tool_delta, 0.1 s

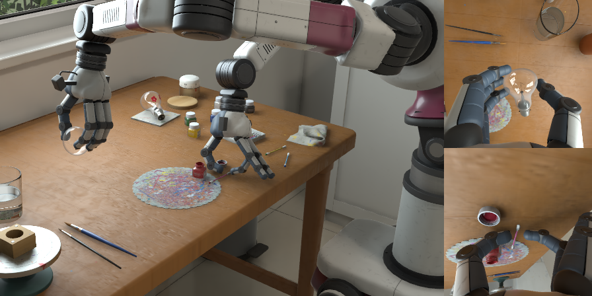R 40 711 1428, -5 93 -37, 91 -11 -40, 18, tips 0 -19 129, 23 101 131, 0 17 130, -23 101 131. L -268 569 1282, -15 97 -21, -81 0 59, 53, tips 0 39 144, 23 -20 146, 0 -32 147, -23 -21 146. Camera 717, 2 41 91, 100 -4 0

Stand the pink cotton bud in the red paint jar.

R501499504500500500501t500501499i500502498m500500500r500502498 L500500500500500500485t500490499i500500500m500515497r500501500
